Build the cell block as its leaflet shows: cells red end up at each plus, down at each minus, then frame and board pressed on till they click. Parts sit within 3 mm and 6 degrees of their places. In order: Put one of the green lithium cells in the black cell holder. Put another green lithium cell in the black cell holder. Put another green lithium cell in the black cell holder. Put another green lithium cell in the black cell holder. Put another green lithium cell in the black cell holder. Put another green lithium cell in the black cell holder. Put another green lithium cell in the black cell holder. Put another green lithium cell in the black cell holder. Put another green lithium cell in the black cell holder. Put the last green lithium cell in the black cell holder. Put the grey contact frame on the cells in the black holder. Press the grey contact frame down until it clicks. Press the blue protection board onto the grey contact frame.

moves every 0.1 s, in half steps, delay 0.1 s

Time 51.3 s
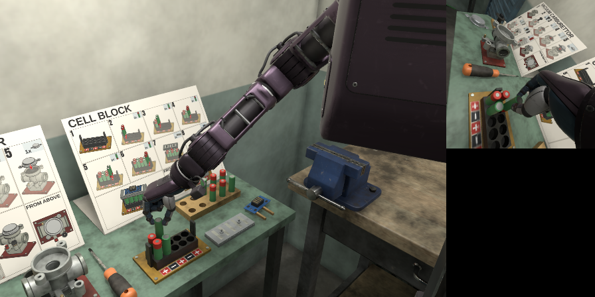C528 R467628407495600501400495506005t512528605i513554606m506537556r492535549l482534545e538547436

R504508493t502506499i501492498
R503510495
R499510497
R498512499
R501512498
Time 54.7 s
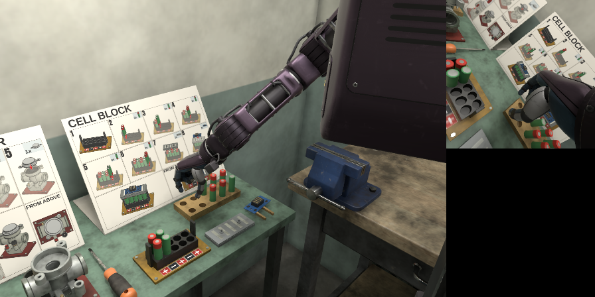C528 R483625434497600501412497548020t513517604i513562605m505537562r492534555l482533549e555542443

R548500587499536497500
R542512572499532497500
R534522557499528497500
R518532531499518497500
R505532512501510498500
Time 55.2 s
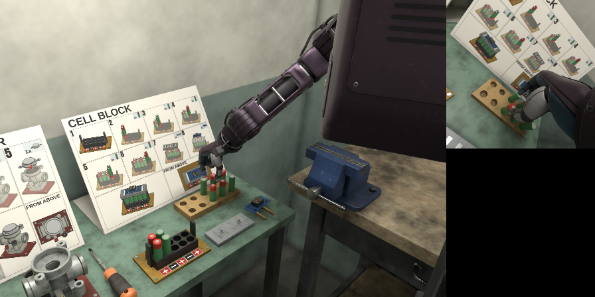C528 R494628454500600500430500572020t513517604i513562605m505537562r492534555l482532550e561539444

R502522501
R501508498
hold
hold
hold
R498510499t500504500i500495500
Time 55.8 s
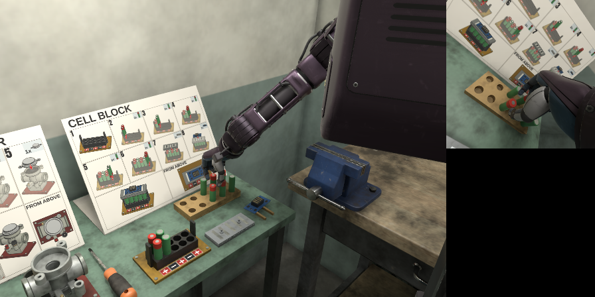C528 R495632456500600500433500575020t513517604i513562605m505537562r492534555l482532550e560542443

R498520499
R499524497t500504500i500495500
R499518497t500504500i500494500
R501512498i500494500
R501506498t500503500i500494500
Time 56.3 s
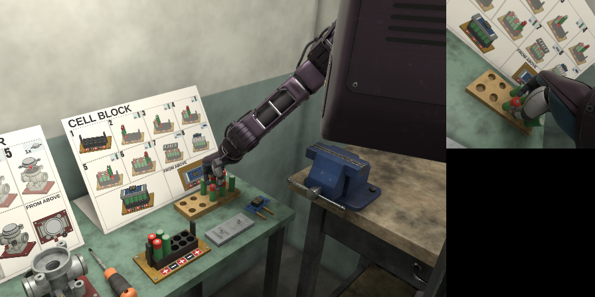C528 R495636456500600500433500575013t513521604i513557606m505537562r492534555l482532550e559545441

Rt499504500i500494500
Ri500494500
Rt500501500i500496499
Rt501505498i501493497m500500498r500500498l500501499
R499498497t501506498m500500497l501500498
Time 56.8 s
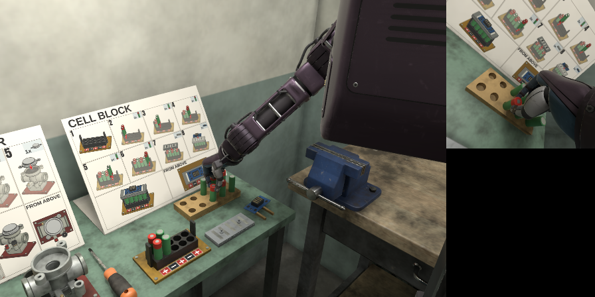C528 R495637456500600500433500575008t512523605i513551606m505537562r492534555l482532550e558545441

R499480497t501509498i501493498r500500497
R499458497m500500497l500500498e511470519
R497434492499498502500t501508499r500500498l500500498e516454526
R494422481499496502500i501492498m500500497r500500498
R480432450500492500500
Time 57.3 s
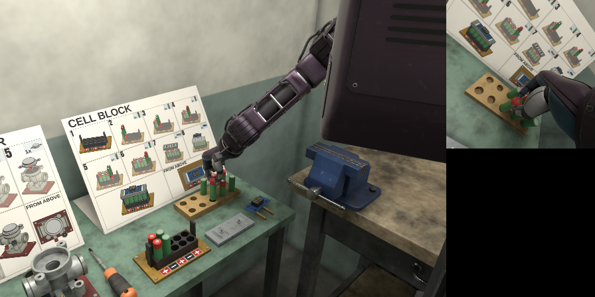C528 R495630456500600500433500574007t513524604i513550606m505537559r492534552l482533547e560540444

R467452419500490500500
R459474399500488500500m500500499r499501499l500501499
R456488395500488500500
R455494393500488500500e453534481
R455496393500488500500
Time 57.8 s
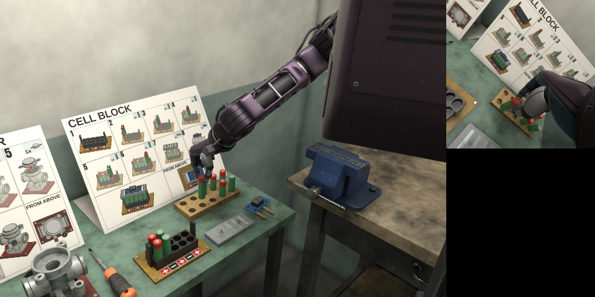C528 R487619436499600500427499568007t513524605i513550606m505537556r491534550l482534546e558540444

R456496395500488500500
R458504396498490499500
R466522416500492500500
R477542439500492500500e462536463
R487550467
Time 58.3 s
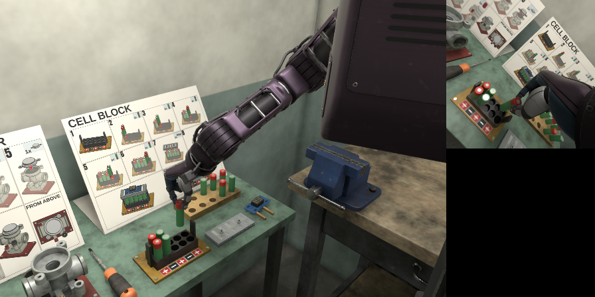C528 R477620411499600500421500561007t513524605i513550606m505537556r491535550l482534546e546551435

R494542486
R500524496
hold
hold
hold
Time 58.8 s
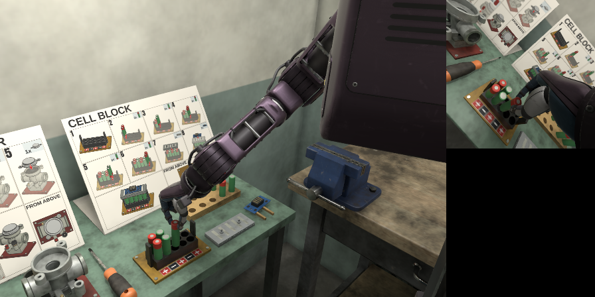C528 R475628407500600500420500559007t513524605i513550606m505537556r491535550l482534546e543555431

R499502497
R498504495
R498506495
R498508495
R499510497
R499510497
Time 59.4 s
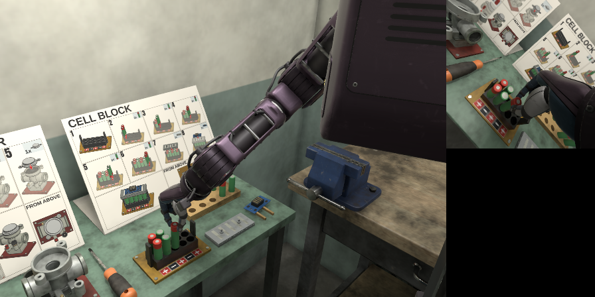C528 R475630406500600500420500559007t513524605i513550606m505537556r491535550l482534546e542556430

R501510498
R501510498
R499510497
R498508499
R498508499
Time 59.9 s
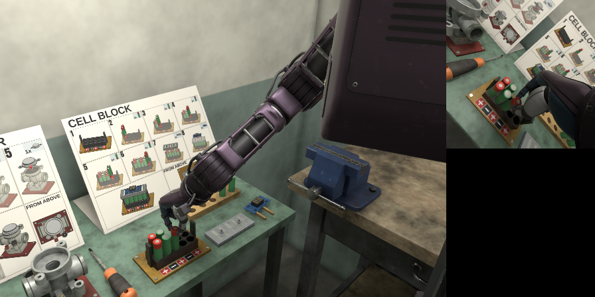C528 R475633406500600500420500559007t513524605i513550606m505537556r491535550l482534546e542557429

R499508497
R499510497
R498510499
R500508500
hold
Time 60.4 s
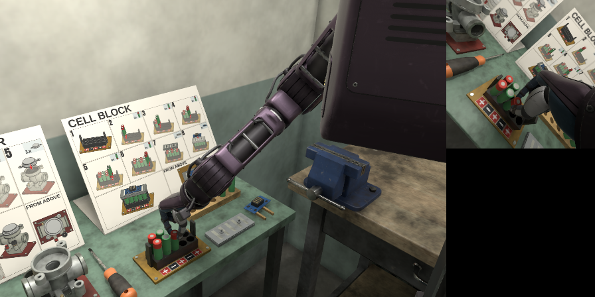C528 R475635406500600500420500559007t513524605i513550606m505537556r491535550l482534546e542558427

R501498498
hold
hold
hold
hold
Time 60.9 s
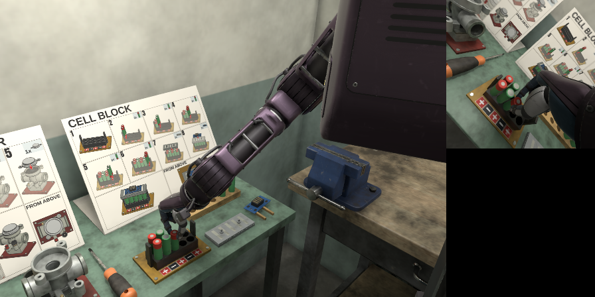C528 R475635406500600500420500559007t513524605i513550606m505537556r491535550l482534546e542558428

hold
Rt501506499i501495499
Rt500502500i500499500
R501498498t500499500i500501500
R501492498t500496500i500503500
R501476498t500494499i499506499
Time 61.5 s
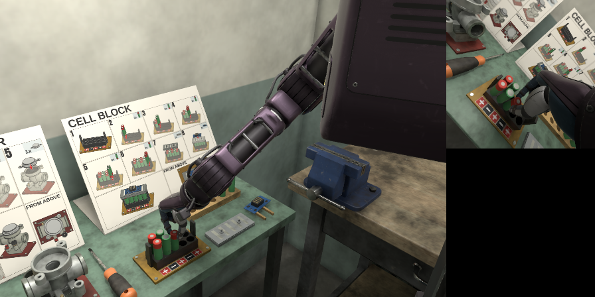C528 R475635406500600500420500559009t513523605i513551606m505537556r491535550l482534546e542558428

R503458504t500490499i499512499m500500502r500500502l500500501
R513454527500504500500t500495499i500510499m500501503r500499503l500499503
R527460554501506498500t500499500i500506500m500501503r500498503l500499503
R539476578501506498500i500501500m500500502r500499503l500499503
R546490592500506500500m500500502e548454542
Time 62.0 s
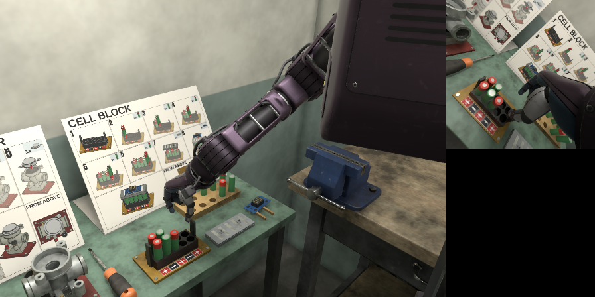C528 R478625414500600500421500562022t513516604i513563605m505538559r491533553l482533548e546553434

R551500599500506500500e549452540
R551500599500506500500r500501501l501500501e548454533
R551500599500506500500m500500501e547458528
R549498598500506500500e542458523
R551498599500508500500
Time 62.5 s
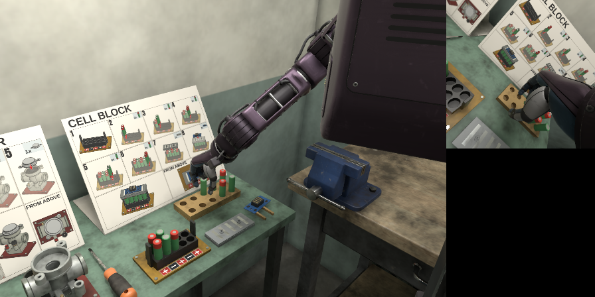C528 R491625440500600500425500566021t513517604i513563605m505538561r491534555l482532550e558542443

R548500596500508500500m500499501
R542510581
R532520565503504499500
R520530537m500500501
R508532515500504500500
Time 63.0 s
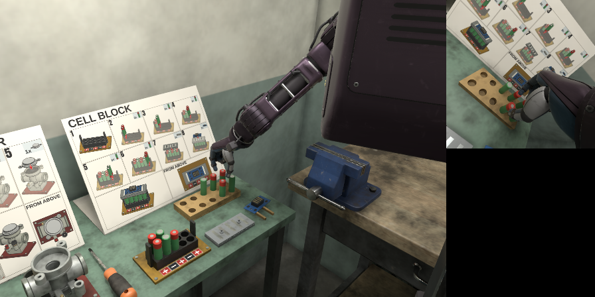C528 R502628461500600500428500569020t513517604i513563605m505537562r491534555l482532550e566535446

R502522501500502500500
hold
R499500497
hold
R498502499t500505500i500495500
R498510499
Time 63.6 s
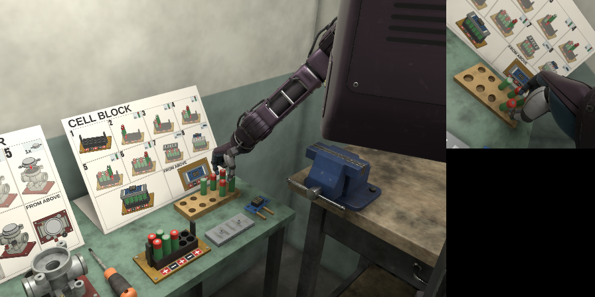C528 R502632462500600500429500570020t513517604i513563605m505537562r491534555l482532550e565538444

R498520499i500495500
R498522499t499504500i500494500
R499518497t499504500i500495500
R501512498i500494500
R501506498t500504500i500494500
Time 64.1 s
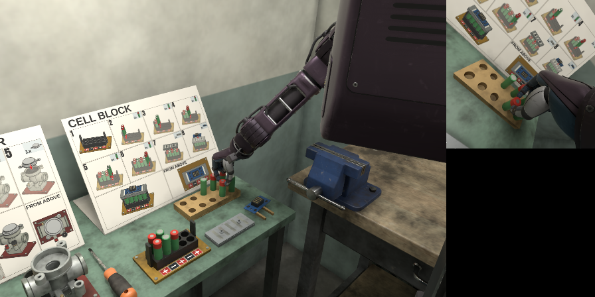C528 R502637462500600500429500570009t512524604i513554606m505537562r491534555l482532550e563542443

R499502497t500504500i500494500
Rt501503499i501496499
Rt501506498i501494497m500500497r500500498l500500498
hold
R501496498t500509498i501492498r500500497
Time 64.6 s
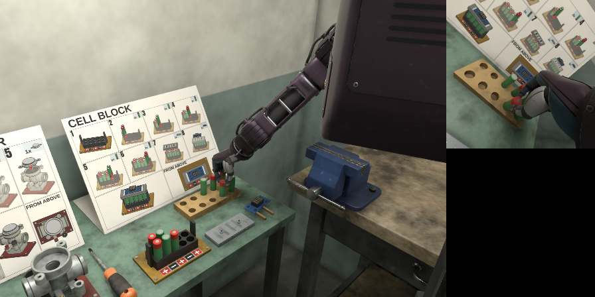C528 R502637462500600500429500570007t513525604i513551605m505537561r491534554l482533549e563542442

R501480498m500500497l501500498
R499458497500498500500r500500498
R495434493500490500500e516448526
R487422480500480500500m500500498r500501498l500501498e518438527
R471428454500470500500
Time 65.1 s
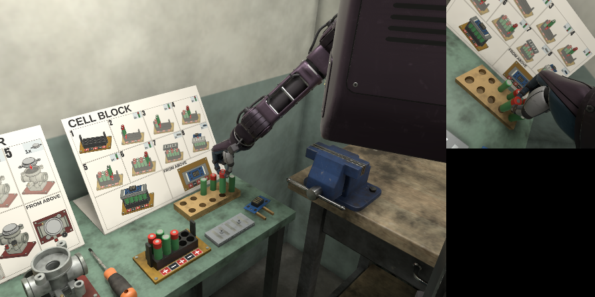C528 R501628461500600501426500567006t512525604i513552606m505537558r492534552l483533547e565537445

R453450428500464500500
R439476411500462500500
R436498405498462499500
R435506403498460499500
R435508403500460500500e445526490
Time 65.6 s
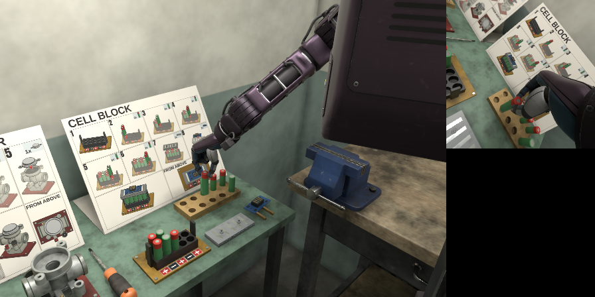C528 R489620442500600500408500540006t512525604i513552606m505537556r492535550l482534545e562533447

R435510403500462500500e437524487
R437510406500464500500e436524484
R445512414500468500500e440524481
R453516428500476500500t502508499m500500499r500500499l500501499e448524479
R468522448499486502500e462524479
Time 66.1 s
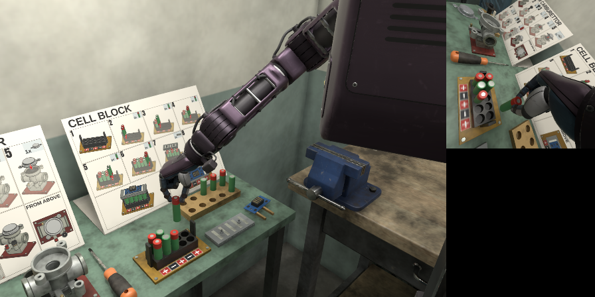C528 R473623419500600501400500510006t512525605i513552606m505537556r492535550l482534545e547540443

R481524466e476522481
R493516483e490514488
R498506495e498506495
Re500502500
hold
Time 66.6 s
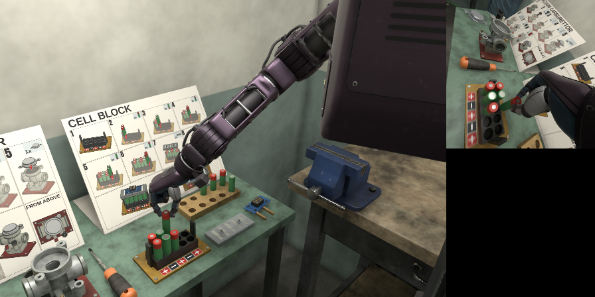C528 R470627413500600500400500506007t513525605i513552606m505537556r492535549l482535545e541544439

hold
hold
R503500495
R504502491
R505504489
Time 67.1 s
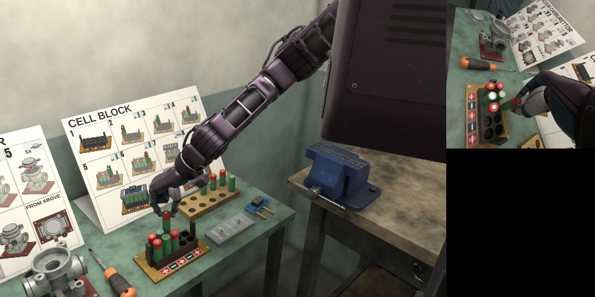C528 R470627413500600500400500506007t513525605i513552606m505537556r492535549l482535545e541544439

R505506489
R505506489
R505506489
R504506491
R503508495
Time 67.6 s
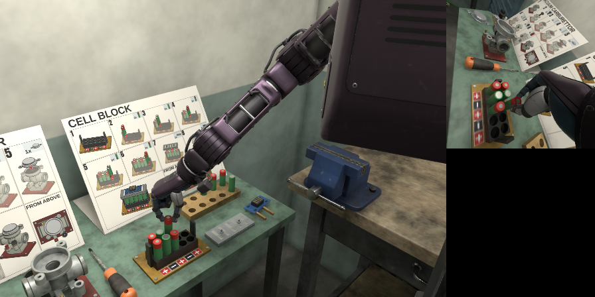C528 R471629410500600500400500506007t513525605i513552606m505537556r492535549l482535545e542546438

R502510496
R499510497
R499510497t500508498
R499510497
R501510498
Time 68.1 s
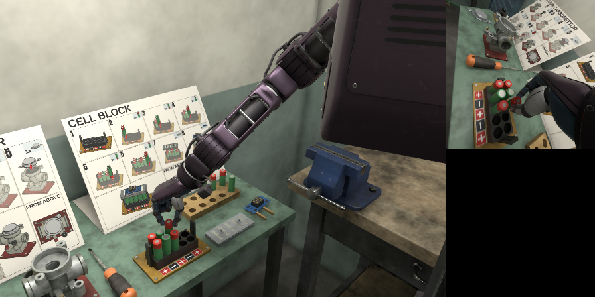C528 R471631410500600500400500506007t513525605i513552606m505537556r492535549l482535545e541547437

R499510497
R498510499
R498510499
R501510498
R501510498
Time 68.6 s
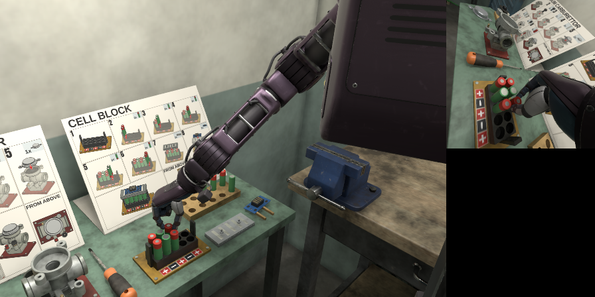C528 R471634410500600500400500506007t512525605i513552606m505537556r492535549l482535545e541549436

hold
R499502497
hold
hold
R500500500
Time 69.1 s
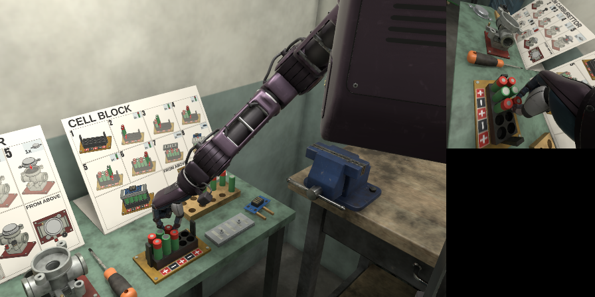C528 R471635410499600500400499506006t512525605i513552606m505537556r492535549l482535545e541550435

hold
hold
R499500497
hold
hold
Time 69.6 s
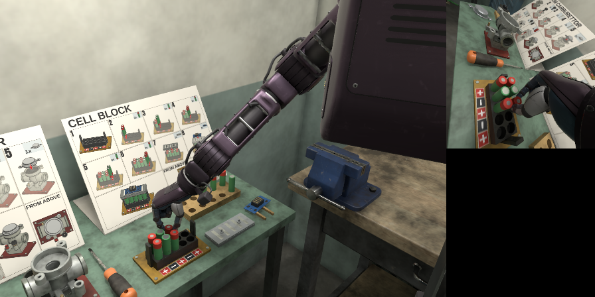C528 R471635410500600500400500506006t512525605i513552606m505537556r492535549l482535545e541550435

Rt501505499i501495499
R501498498t500501500i500499500
R501496498t500498500i500502500
R500494500t500496500i499503500
R500478500500502500500t500493499i499508499m500500501r500500501l500500501
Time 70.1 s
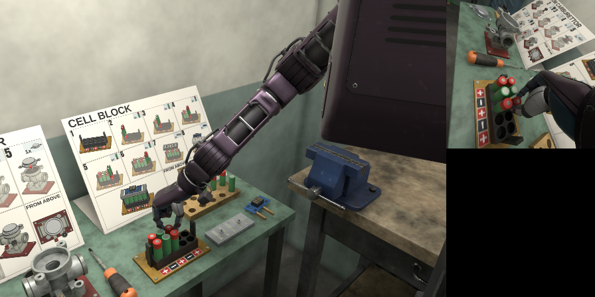C528 R471635410500600500400500506009t512524605i513553606m505537556r492535549l482535545e541550435

R501460503500506500500t501491499i500510499m500500502r500499503l500499502
R508454524500516500500t500494499i500507499r500499504l500499503
R518460549500526500500t500498500m500500502r500499504
R526476573501532498500m500500505r500500503
R531490589500536500500l500500501
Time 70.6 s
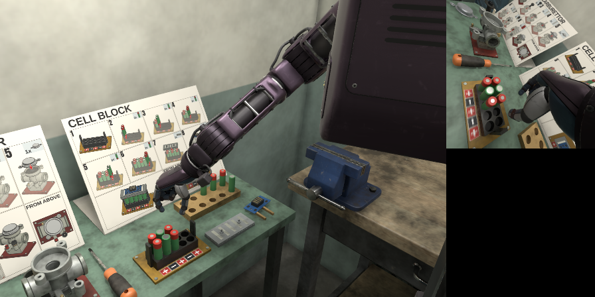C528 R473626417500600500402500519021t512516604i512562605m505537558r492533554l482533548e545545439

R533498595500538500500i500499500l500500501e532480516
R532500597500538500500r500500501l501499502
R532500597501538498500
R533500595501538498500
R533498595500538500500
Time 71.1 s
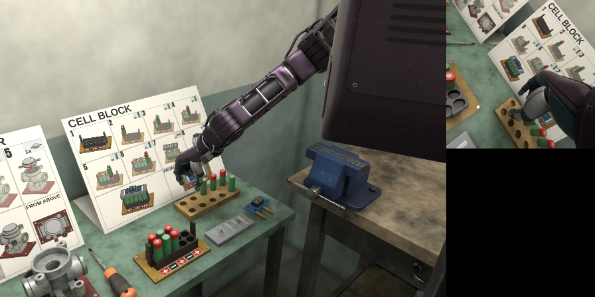C528 R482625442500600500414501550020t512517605i512562605m505537562r492534555l482533550e553540443

R532500592502536501500
R528512579502532501500
R521524560500528500500
R512532535501520498500e484514492
R503530513503510499500
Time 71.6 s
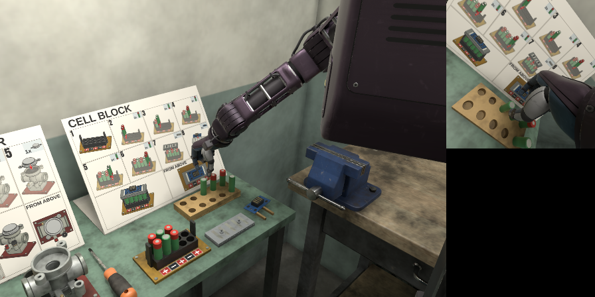C528 R489629463500600499432501573020t512517605i512562605m505537562r492534556l482532550e556540444

R500518500502504501500
hold
R501500498
hold
R499502497t500506500i500496500
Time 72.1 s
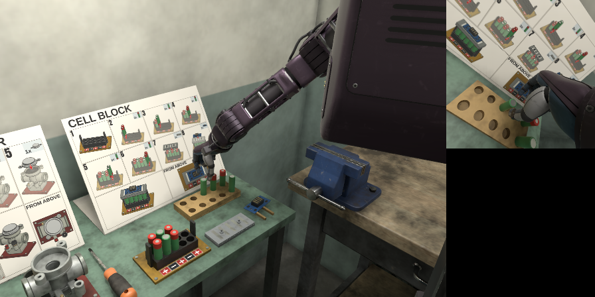C528 R489632464500600500434500575020t512517605i512562605m505537562r492534556l482532550e554542442

R498510499
R500518500i500495500
R501522498t500505500i500496500
R500518496t500505500i500496500
R499512497i500495500
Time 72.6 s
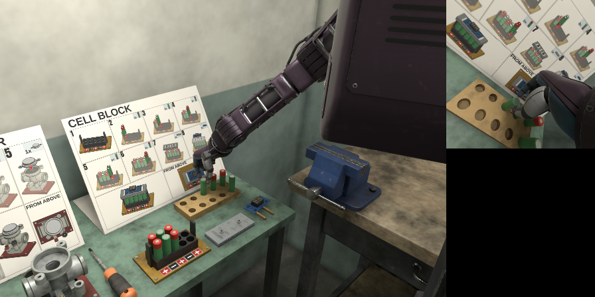C528 R489636464500600500434500575010t513524605i513556605m505537562r492534556l482532550e553545441

R499506497t500505500i500495500
Rt500501500i500497500
Rt501505498i501496499r500500499
Rt501507497i501495498m500500497r500500498l500500498
Rt501509498i501493498r500500497
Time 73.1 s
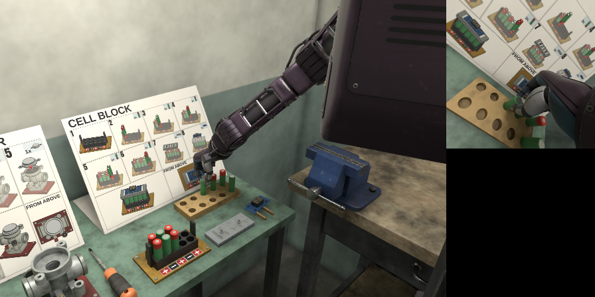C528 R489637464500600500434500575007t513526605i513553606m505537562r492534555l482532550e552546440

R498496499
R499480497t500507499m500500497r500500498l500500498
R501460498r500500498
R501436498500498500500
R499418497500494500500
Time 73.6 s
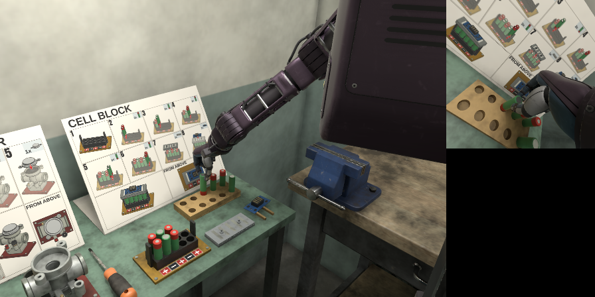C528 R489632464500600500434500575006t513527605i513554605m506537557r492533552l482533546e554544442

R498406486500492500500m500500499r500501499l500501499
R494412468500492500500
R487446436498490499500e508474511
R482486406498490499500e489504499
R479510389500490500500m500500499r500501499
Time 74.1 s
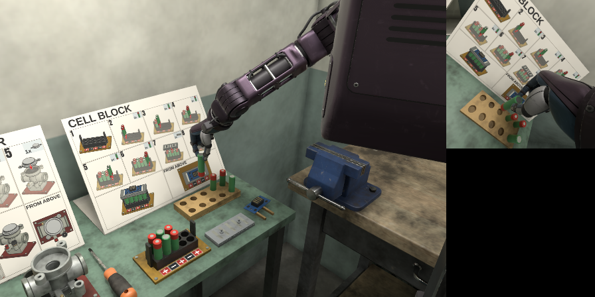C528 R487614455500600500428500570006t512527605i513553605m506537556r492534551l482534545e560532447

R481516386500490500500
R480514387500490500500
R480514387500490500500
R481514390500490500500e462542472
R483518395498490499500
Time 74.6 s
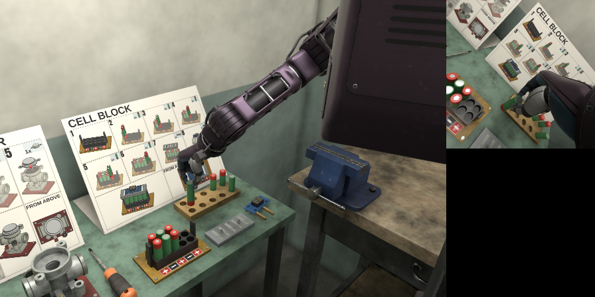C528 R482618426500600500423500563006t512527605i513553605m506537555r492535550l482534545e554542443

R483528413498492499500
R489542436501494498500
R495546466
R500540487
R501522498
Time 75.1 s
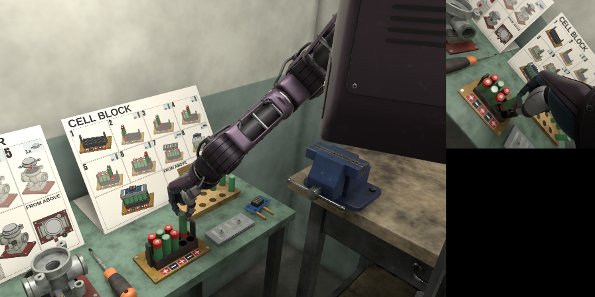C528 R479627410501600500419500559006t512527605i513553605m506537555r492535550l482534545e547552434

hold
hold
hold
hold
hold
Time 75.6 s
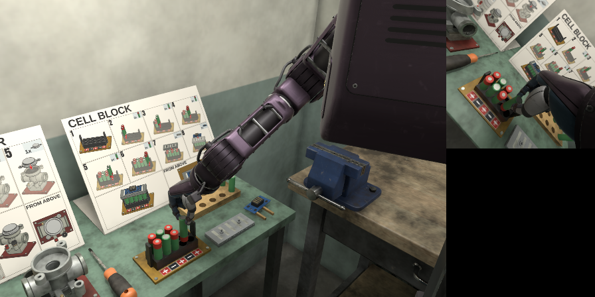C528 R480629410501600500419500559006t512527605i513553605m506537555r492535550l482534545e547554433

R496500496
R495504493
R496506491
R496508494
R499510497
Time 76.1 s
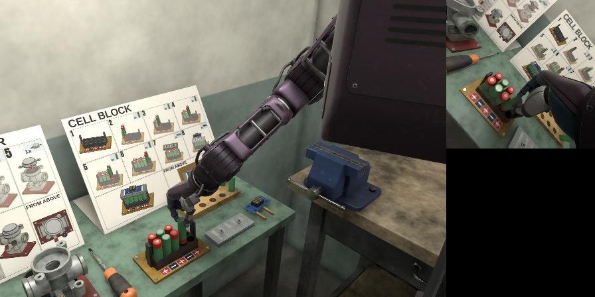C528 R479630409501600500419500559006t512527605i513553605m506537555r492535550l482534545e546554432

R501510498
R501510498
R501510498
R501510498
R499510497
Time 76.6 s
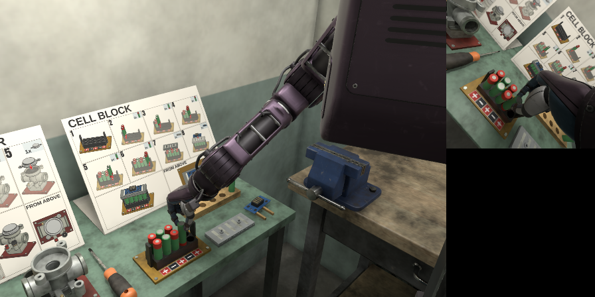C528 R479632409501600500419500559006t512527605i513553605m506537555r492535550l482534545e546556431

R499510497
R501510498e496500500
R501510498e496498500
R500508500
R501506498
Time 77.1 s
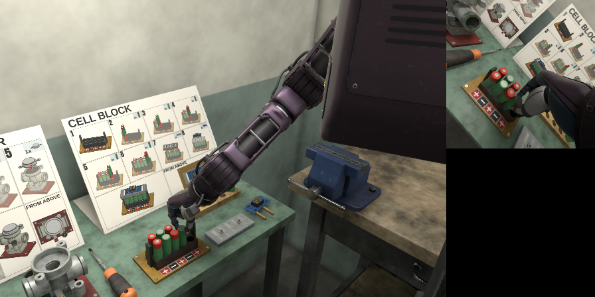C528 R479635409501600500419500559006t512527605i513553605m506537555r492535550l482534545e545556430

hold
hold
R498500499
hold
R501500498
R501500498
